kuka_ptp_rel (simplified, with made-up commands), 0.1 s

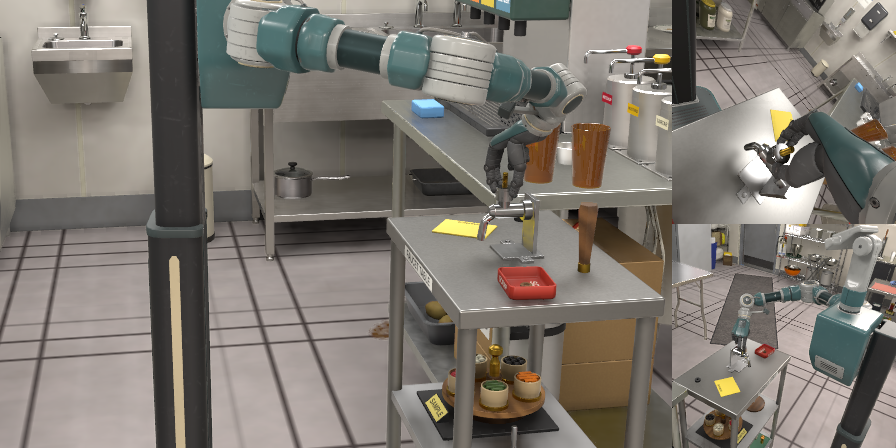R joints 84 31 -99 82 -57 68 100, 509 -15 128, -1 -1 -100, -50 87 -1, 24, tips 14 28 124, 23 68 125, 6 67 125, -10 43 56, -22 42 51. Torso joints 782. Base. Camera 115 -1923 652, 4 95 -30, 100 -4 1

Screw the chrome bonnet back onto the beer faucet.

PTP_REL {A1 0.88, A2 1.31, A3 -1.41, A4 2.66, A5 -2.30, A6 -4.47, A7 7.20}
GRIP(9.3)
SET_thumb({thumb_x 1.4, thumb_y -0.1, thumb_z -0.5})
